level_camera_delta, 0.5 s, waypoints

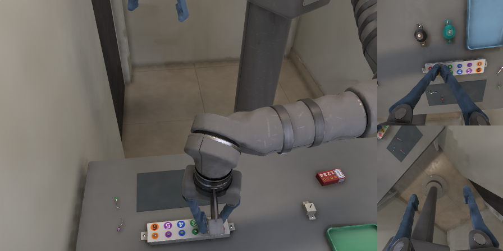R -76 325 749, 0 100 0, -90 0 44, 124. L 39 605 342, 0 100 0, -99 0 17, 4. Camera 639, 0 69 73, 100 0 0

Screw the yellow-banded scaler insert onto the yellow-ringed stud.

R500500500 L500506500500499500496
